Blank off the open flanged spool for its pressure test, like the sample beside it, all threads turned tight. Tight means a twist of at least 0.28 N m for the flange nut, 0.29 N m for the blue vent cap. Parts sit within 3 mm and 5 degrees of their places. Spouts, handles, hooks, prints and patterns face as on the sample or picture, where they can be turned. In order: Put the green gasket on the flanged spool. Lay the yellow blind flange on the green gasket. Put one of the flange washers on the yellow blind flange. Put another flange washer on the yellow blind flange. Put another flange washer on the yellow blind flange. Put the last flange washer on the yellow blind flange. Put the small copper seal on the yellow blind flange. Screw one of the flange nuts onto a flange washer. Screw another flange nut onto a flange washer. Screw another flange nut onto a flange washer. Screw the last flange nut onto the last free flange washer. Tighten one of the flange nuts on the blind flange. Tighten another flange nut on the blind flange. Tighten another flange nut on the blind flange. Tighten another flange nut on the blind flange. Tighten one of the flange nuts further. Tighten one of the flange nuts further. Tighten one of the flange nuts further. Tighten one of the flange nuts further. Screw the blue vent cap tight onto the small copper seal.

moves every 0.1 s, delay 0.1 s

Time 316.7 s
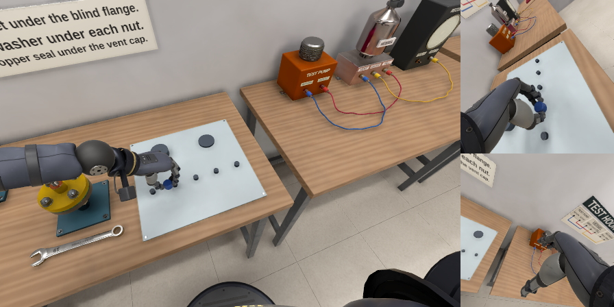C552 R554523353500600500483500599096t515488623i521606624m504606625r487607622l472604602e616519295 L452634332500600500423500436018t515470624i524437626m506438625r490458556l478459551e374552275

L471483495500482500500
L471484495499483501500
L470484495499483501500
L470484495500482500500
L471484495500482500500
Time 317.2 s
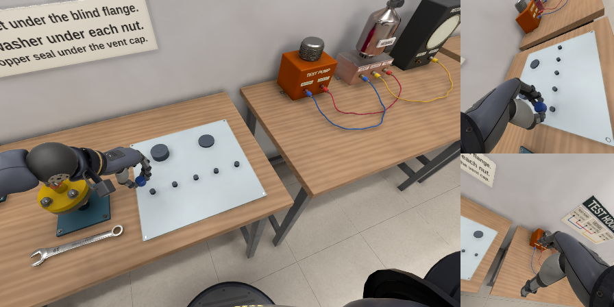C552 R554523353500600500483500599096t515488623i521606624m504606625r487607622l472604602e616519295 L436625329500600500449500414018t515470624i525437626m506438625r490458556l478458551e366551258

L471484494500483500500
L470485494500483500500
L469485495500482500500
L470485495500482500500
L470486495499483500500
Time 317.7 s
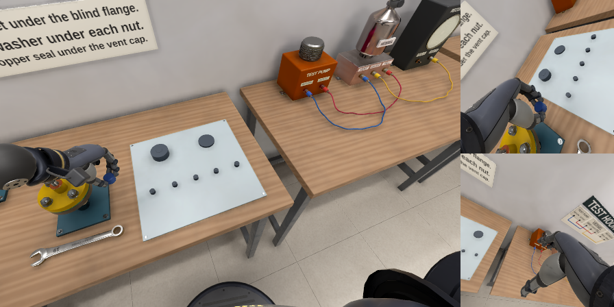C552 R554523353500600500483500599096t515488623i521606624m504606625r487607622l472604602e616519295 L419616326500600500481501402018t515470624i525437626m506438625r490458556l478458551e362550243

L470486495499483501500
L469487494500483501500
L469487494500483500500
L469489494500482500500
L470492495500483501500
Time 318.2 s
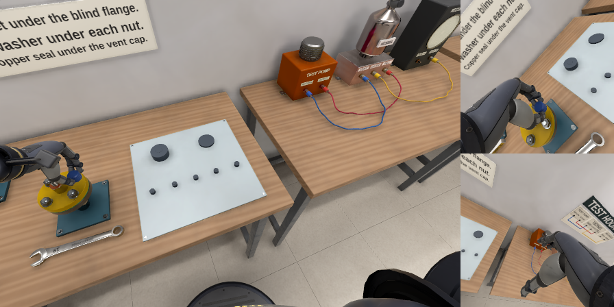C552 R554523353500600500483500599096t515488623i521606624m504606625r487607622l472604602e616519295 L402609323501600500514500401018t515470624i525437626m506438625r490458556l478458551e361550231

L473498496500485501500
L482501497500489500500i497512496m500507498r500499500
L492501499
L498500500
hold
